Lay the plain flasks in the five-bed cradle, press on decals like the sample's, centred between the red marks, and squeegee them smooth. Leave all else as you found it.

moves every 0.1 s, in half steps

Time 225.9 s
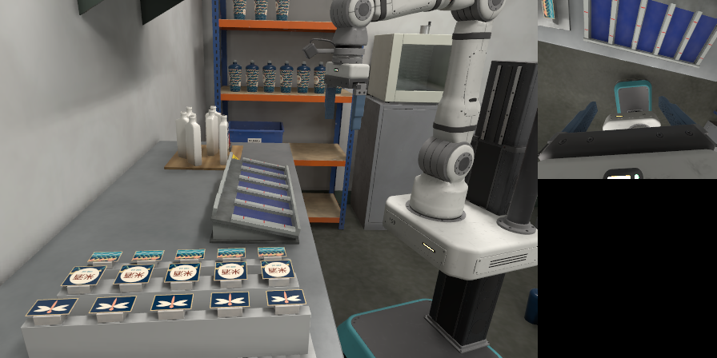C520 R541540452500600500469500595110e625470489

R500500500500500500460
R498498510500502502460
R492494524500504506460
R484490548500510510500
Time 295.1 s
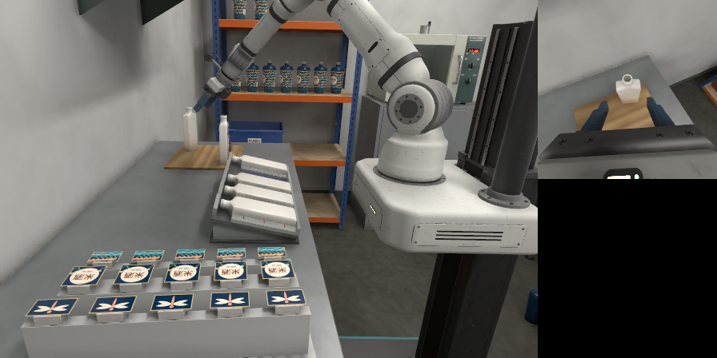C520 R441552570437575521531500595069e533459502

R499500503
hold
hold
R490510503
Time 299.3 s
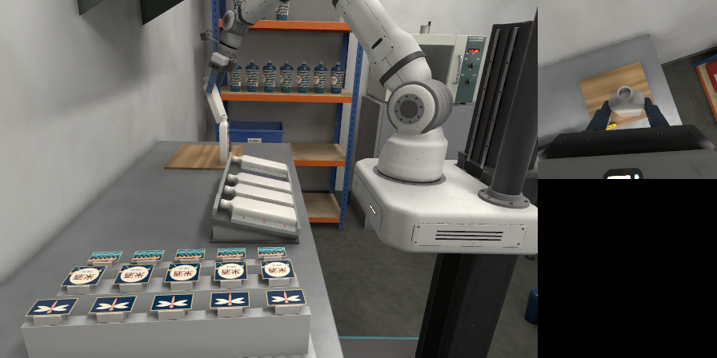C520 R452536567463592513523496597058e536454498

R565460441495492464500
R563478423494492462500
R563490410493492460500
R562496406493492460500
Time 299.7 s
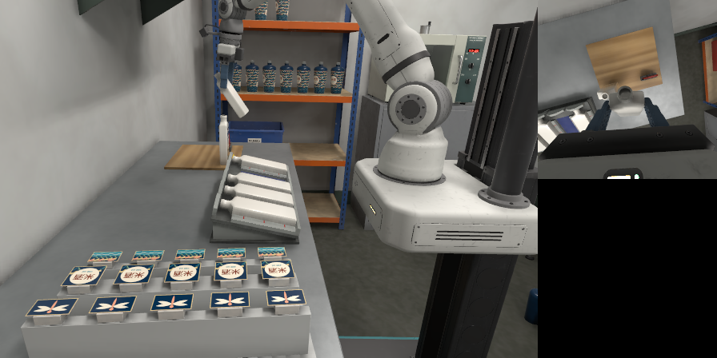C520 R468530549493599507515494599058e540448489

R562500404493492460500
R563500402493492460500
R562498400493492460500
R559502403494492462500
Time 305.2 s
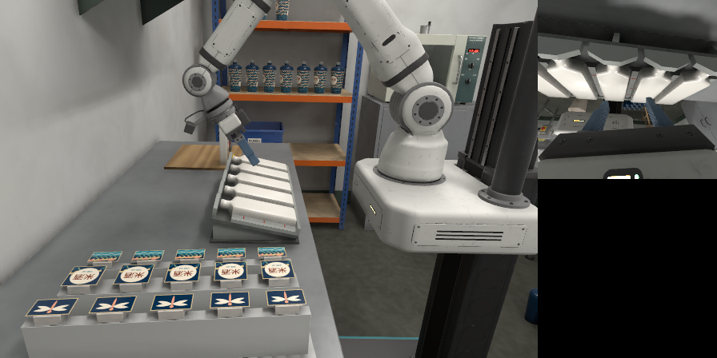C520 R492567464552585507475507597066e524449455

R514490382487458511500
R516496379487462511500
R518500379487464511500
R517502377487464511500
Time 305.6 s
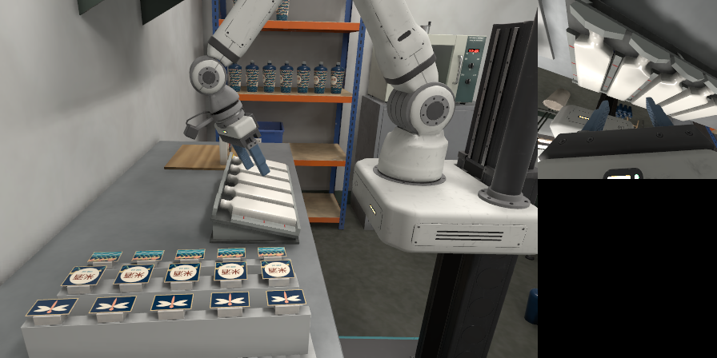C520 R495565439542590514447512584066e532445441

R514502376487466511500
R514502376487466511500
R517502377487466511500
R516502375487464511500
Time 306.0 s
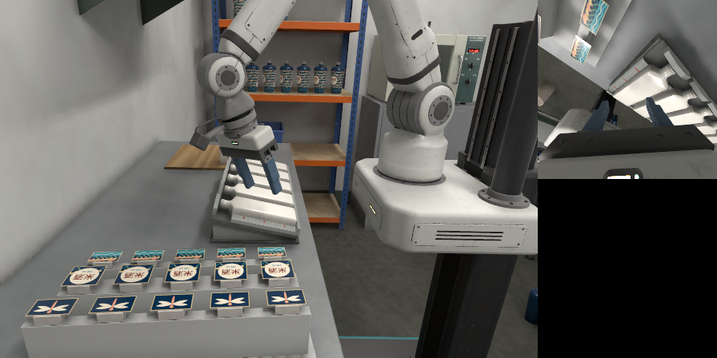C520 R498566412530594515426513566066e538443429

R514502376487464511500
R514502374487466511500
R514502374489466510500
R514502374487464511500
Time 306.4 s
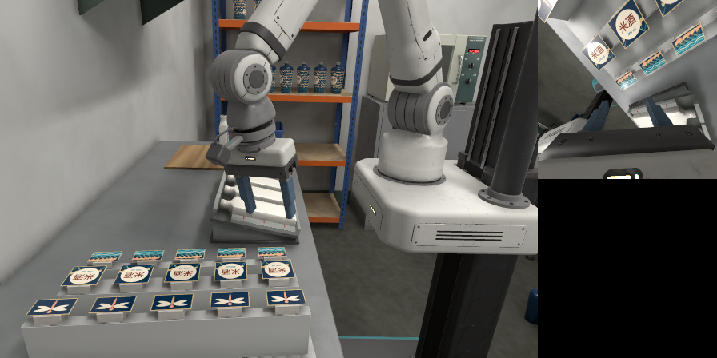C520 R501566388520597514412512546066e543445418

R514502376487462511491
R514502376485460511500
R514502380485458511500
R512502387485456511500
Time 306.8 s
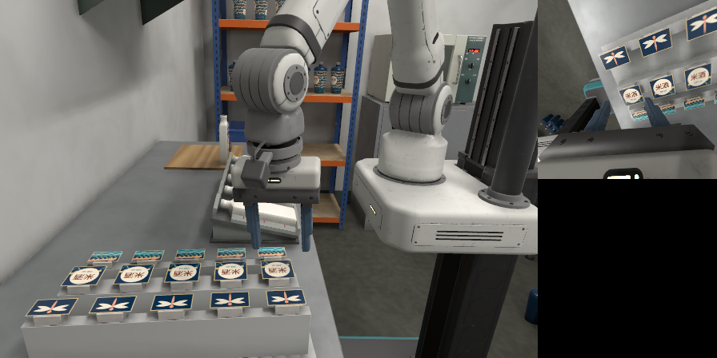C520 R504566359507599508401506513057e546448407

R510500406485462511500
R506500433488472508500
R502500461493484504500
R501500483
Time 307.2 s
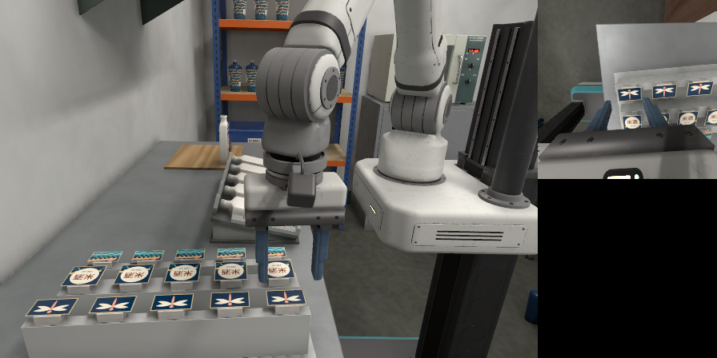C520 R506566343500600501400500490057e549450401

hold
hold
hold
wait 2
R498502501
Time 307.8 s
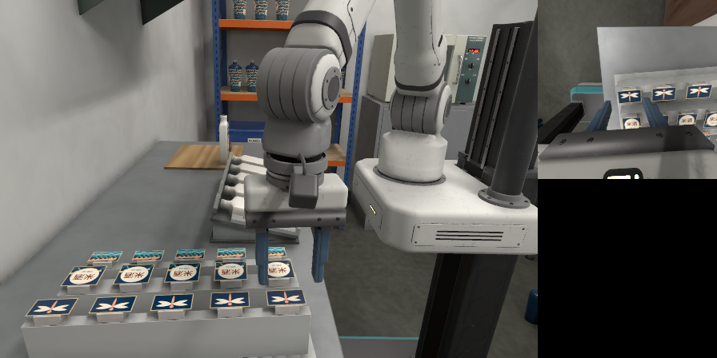C520 R506566343500600501400500490057e549450401

hold
hold
hold
R500506500501500502496
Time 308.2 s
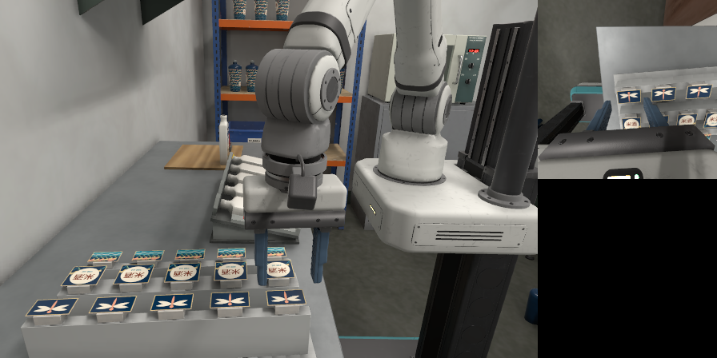C520 R506567343500600501400500490057e549451401

R497512499
R497520497
R496524495498500501500
R497522497
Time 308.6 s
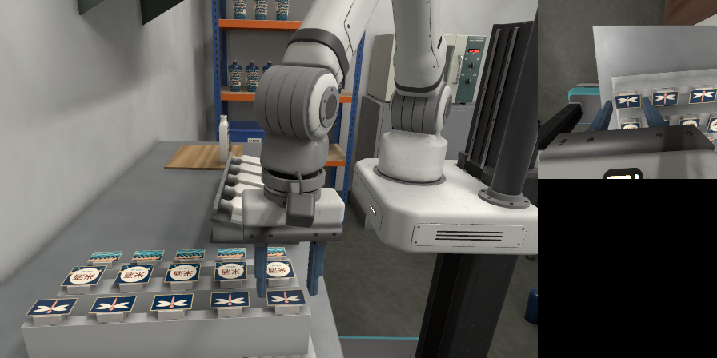C520 R505571342499600500400499490053e547452399

R499518498
R500514500
R500510500500500500494
R500504500
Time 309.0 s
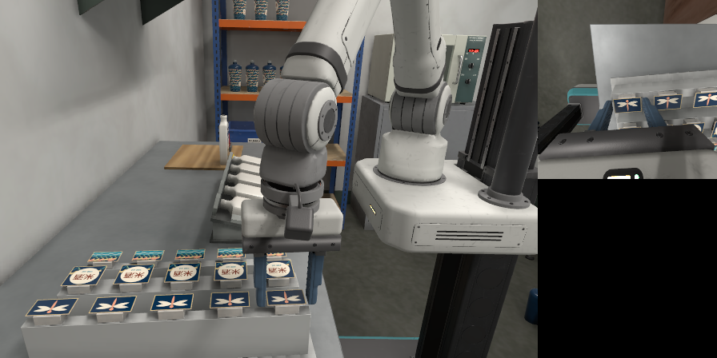C520 R505574342499600500400499490053e546454397

R500502500
hold
R500502500500500500497
R500500500
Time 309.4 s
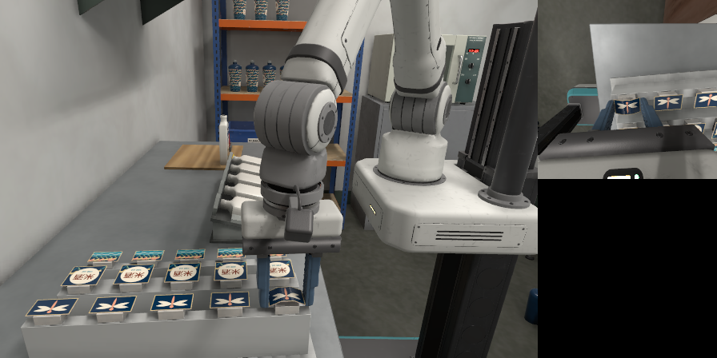C520 R505574342499600500400499490045e546454397

hold
hold
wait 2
R500498500499502498500
hold
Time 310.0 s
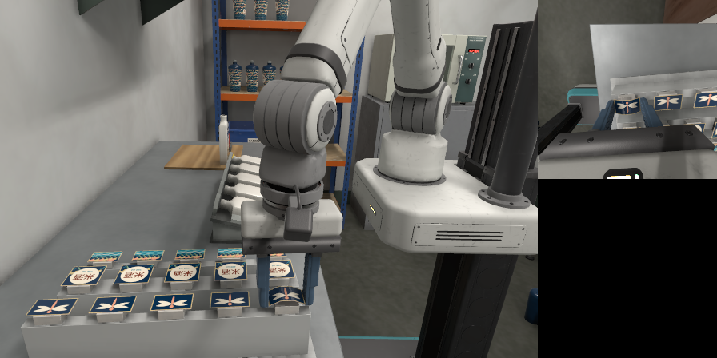C520 R505574342500600500400500491045e546454397

hold
hold
R502498499500500500497
hold
hold
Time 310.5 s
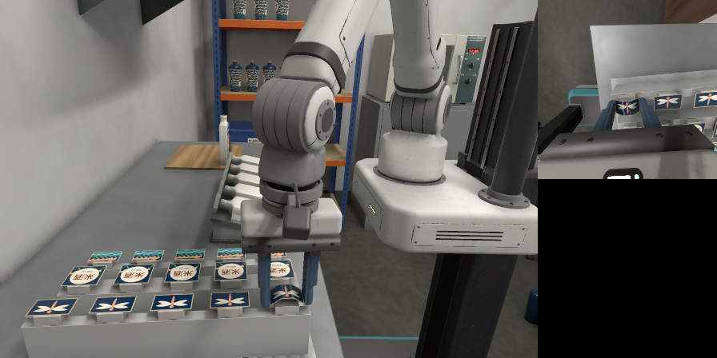C520 R505574342500600500400500491042e546454397

hold
R501500502500500500504
R501498502
hold
hold
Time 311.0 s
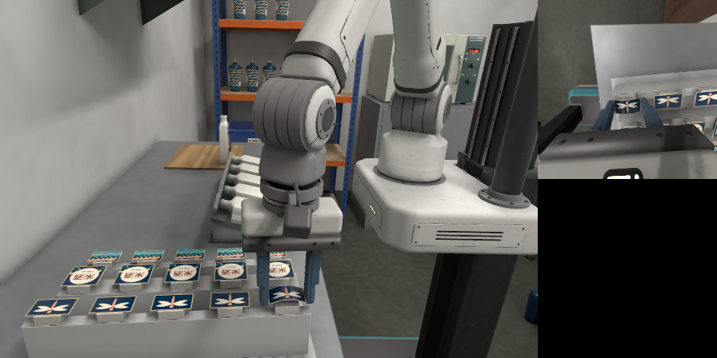C520 R505573342500600500400500491046e546454398

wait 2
R498490501
R497482505500502500500
R496478520499512503500
R494478540499524503500
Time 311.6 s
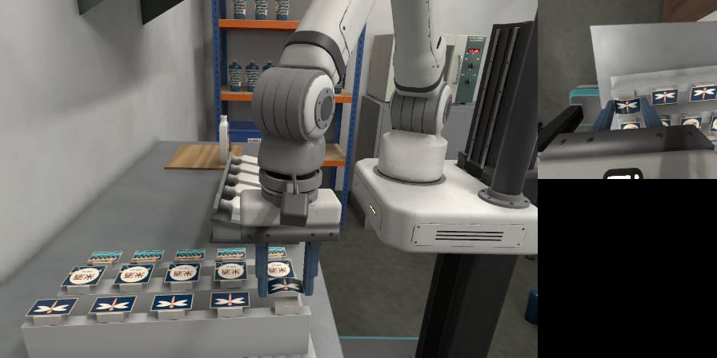C520 R504571344499600499400499495046e547452400

R489486563497538503500
R484496581495548504500
R481502590496554506500
R480504595496556506500
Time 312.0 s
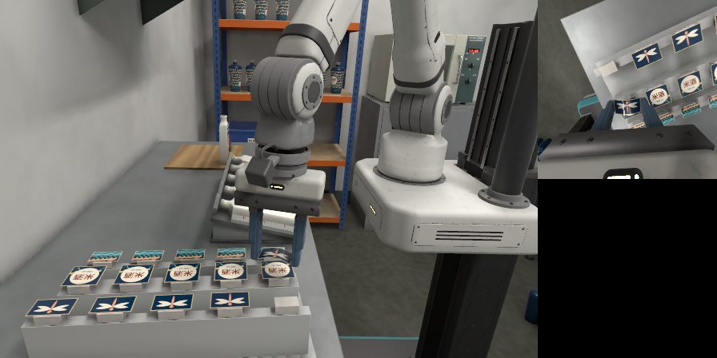C520 R501569360496600497404497528046e548446410

R480506595494558506500
R480506595494558506500
R482504594496556506500
R482504594496556506500
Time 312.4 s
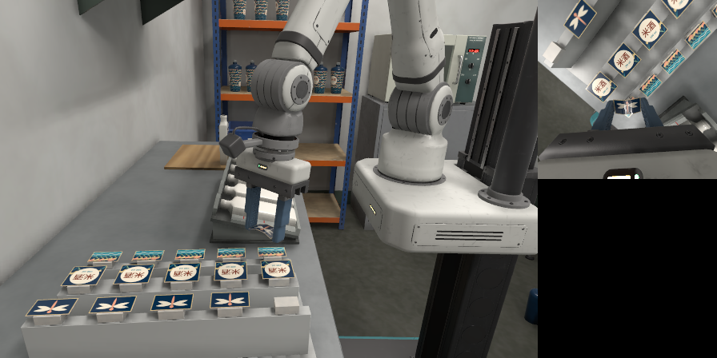C520 R497570380490599495425496566046e549441421

R480504595496556506500
R481506597496556506500
R480506595496556506500
R482504594496556506500
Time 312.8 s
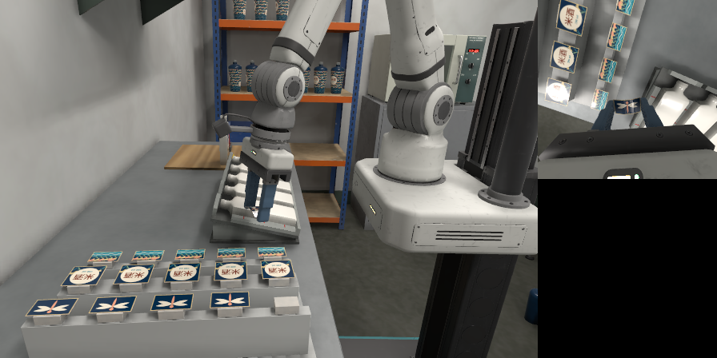C520 R494572401484599496459497591046e549438430

R481504592496554506500
R483504585495550504500
R487504563497538503500
R492502540499524503500
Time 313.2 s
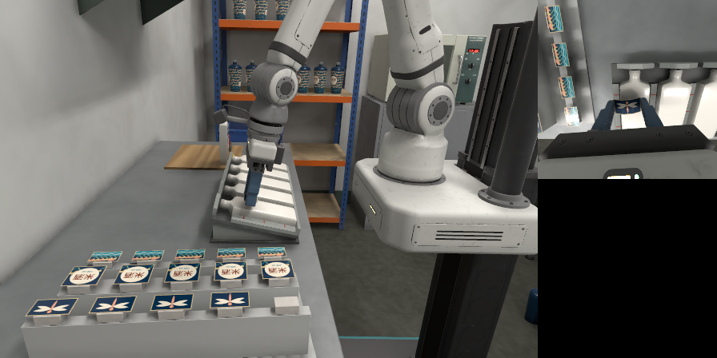C520 R490573419480598499494500600046e548437437

R496500520501512502500
hold
hold
hold
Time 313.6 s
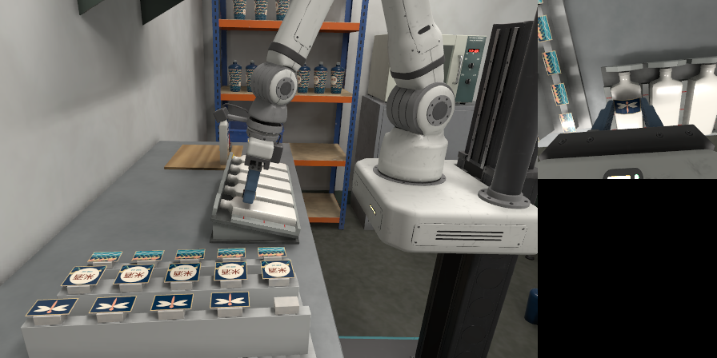C520 R490573421480598500499500600046e548437438

hold
R498504501
R494508500500498500500
R492512501
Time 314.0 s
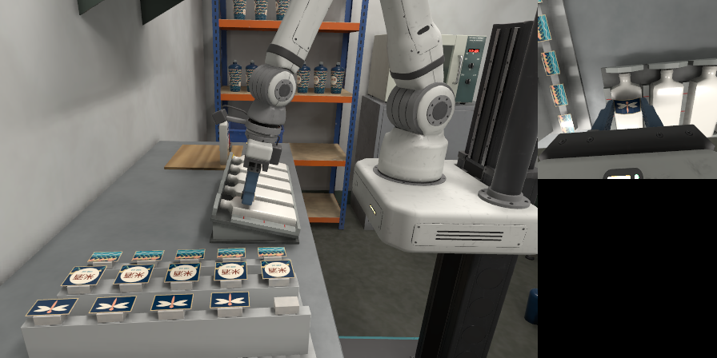C520 R489574421479598500498500600046e547437437

R494514500
R498512501
R498508501500500500511
hold
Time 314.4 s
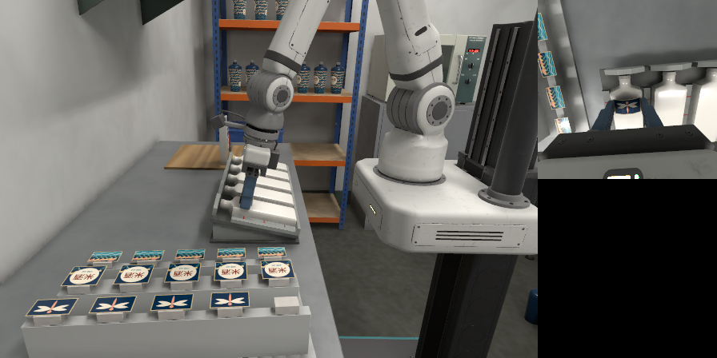C520 R488576421480598500498500600046e544439436

hold
hold
hold
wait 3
R502492499
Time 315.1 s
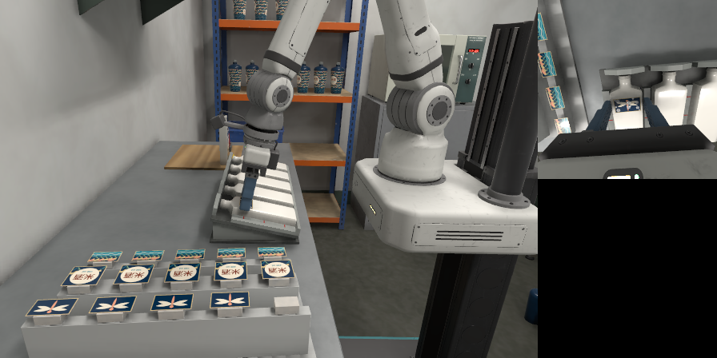C520 R488576421480598500498500600057e544439436

R504482494500496500500
R505474477502486499500
R505474458502476499500
R502480434503462497500
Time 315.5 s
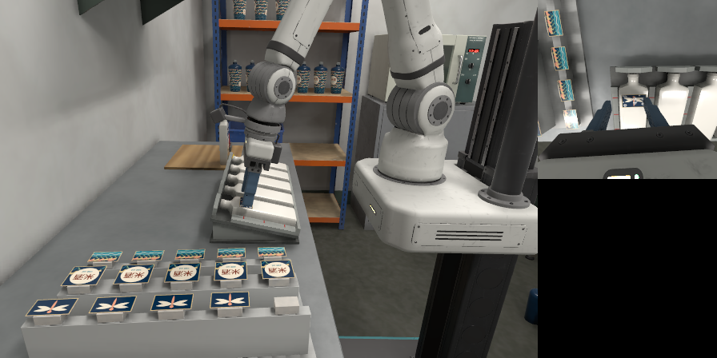C520 R489572417480598499488499599057e548437436

R500488414504452494500
R498494404506446494500
R500496401506444494500
R500494401504442494500
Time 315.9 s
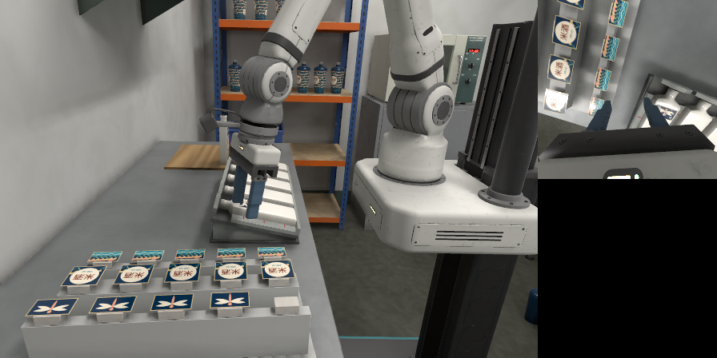C520 R489570397485599497452496587057e547439428

R500494401504442494500
R500494401504444494500
R500496403504444494500
R500496403504442494500
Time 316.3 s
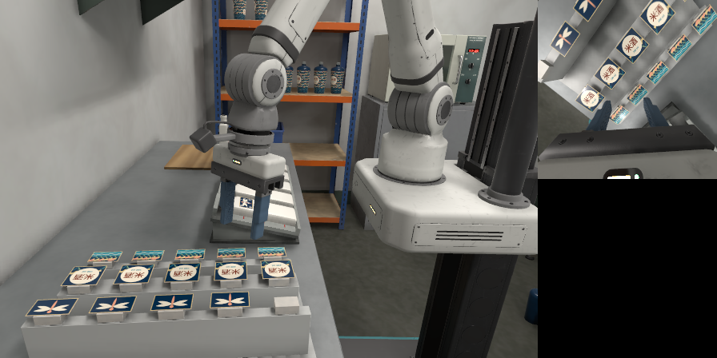C520 R489568376491600496420495559057e544444418

R498494404504442494500
R498494404504444494500
R499494406504444494500
R500496410505446496500
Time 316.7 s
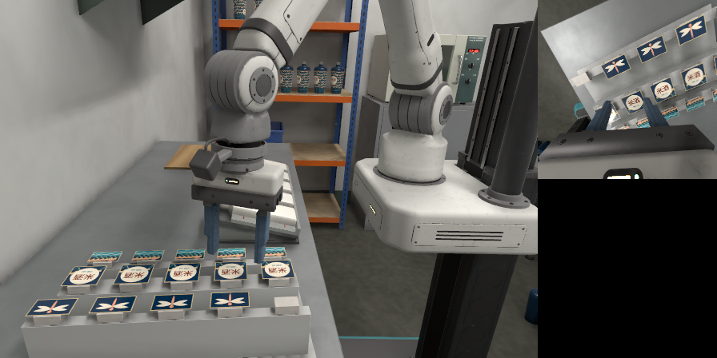C520 R488567355497600497402498520057e541451407

R500496416505450496500
R500496435503462497500
R499498458501476497500
R500498481499488498500
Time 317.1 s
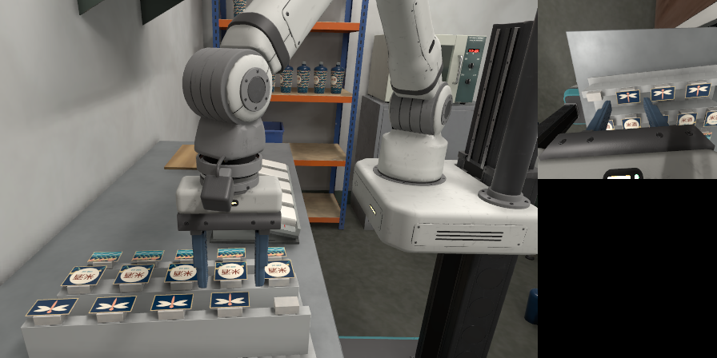C520 R488566341500600500400500493057e539457398

hold
hold
hold
R498506501500502500496
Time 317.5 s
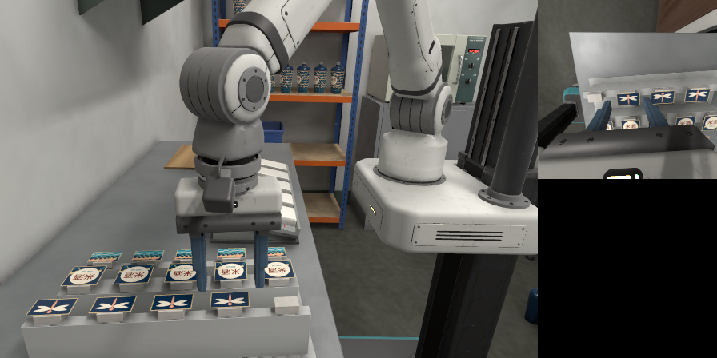C520 R488566340500600500401500489057e539458398

R497512503
R497520503501502502500
R497524503501502502500
R501524502500502500500
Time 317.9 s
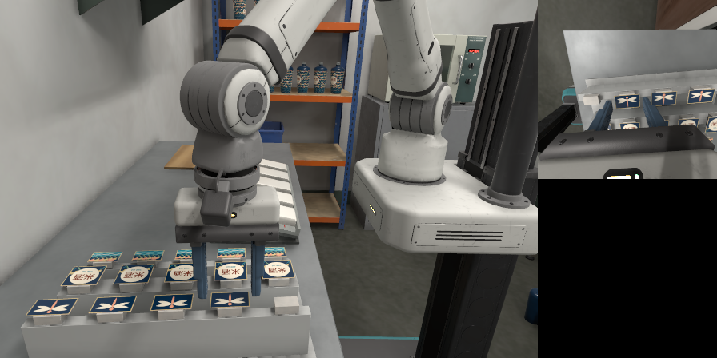C520 R487570340500600500400500491053e538459397

R501520502
R501514502
R500508500500500500493
hold
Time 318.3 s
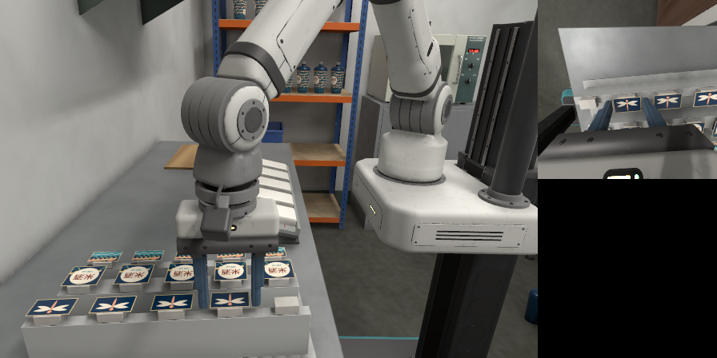C520 R487574341500600500400500491053e537461396

R500502500
R500502500
hold
hold
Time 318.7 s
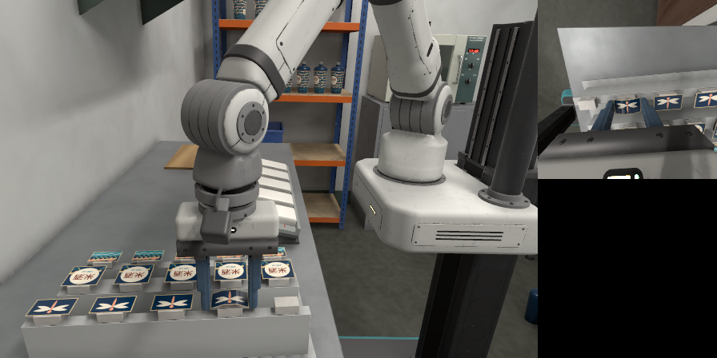C520 R487574341500600500400500491046e537461396

R500498500
hold
R500498500
R500498500
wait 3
R501492502
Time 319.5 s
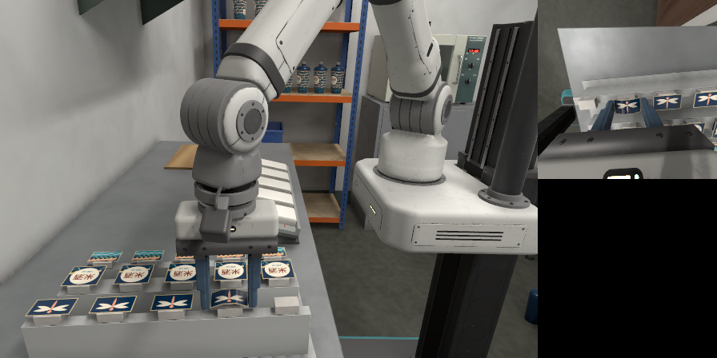C520 R487574341500600500400500491046e537461396

R500482506500502500500
R500474521498510501500
R501474542499520503500
R501478569497532503500
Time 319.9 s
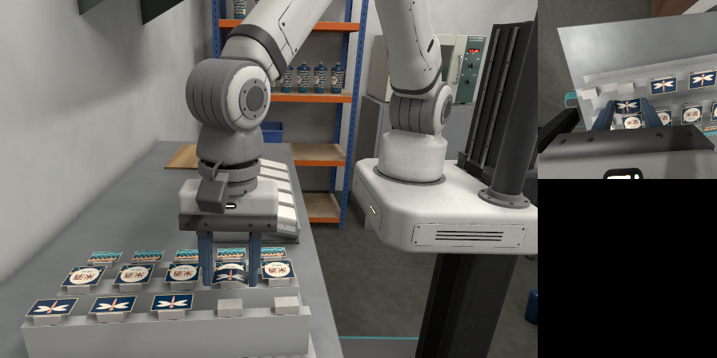C520 R487569347499600499400499502046e539456400

R502484590495542504500
R500490605495550504500
R500492609496552506500
R500492611496552506500
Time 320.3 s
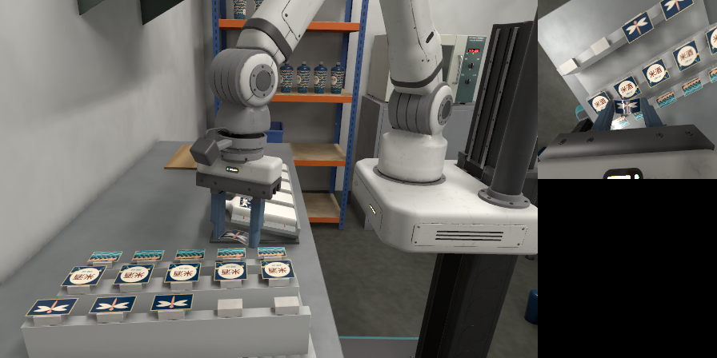C520 R488567369494600496408496538046e542447414

R502494611496552506500
R500496611495552504500
R500500609495552504500
R500504609497552505500
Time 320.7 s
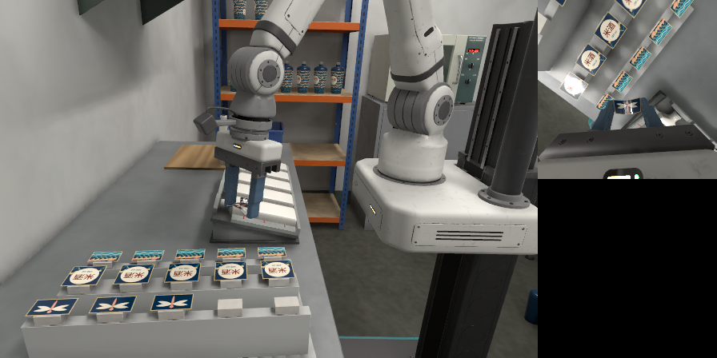C520 R488566393489599495429496571046e547440427

R501510607497550505500
R500512605495550504500
R501514607495550504500
R501514607497548505500
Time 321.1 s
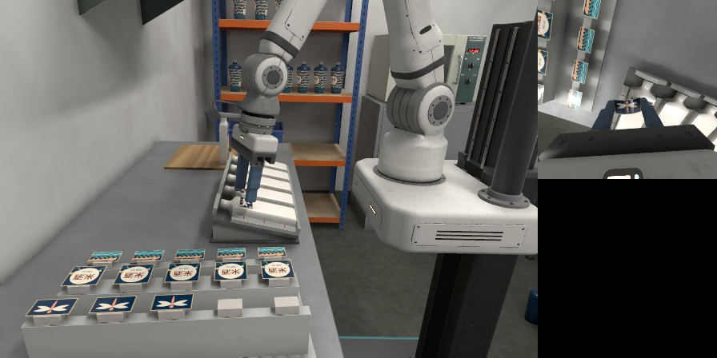C520 R488569416484599496461497592046e548437436

R500514605497548505500
R500514599497546505500
R500512590497542503500
R499508570497532503500
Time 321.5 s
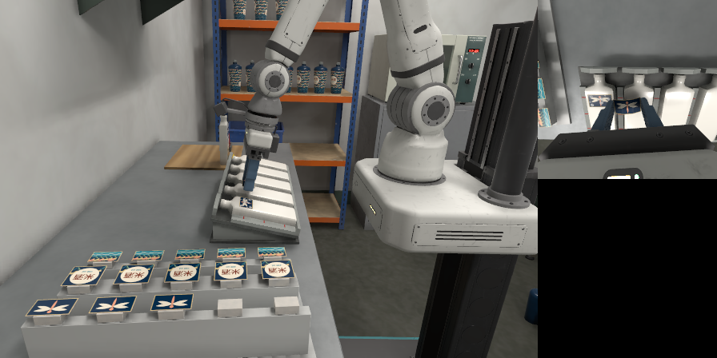C520 R489572437480598499492500600046e548436444

R500506546499520503500
R500502521501510502500
R500500506
hold
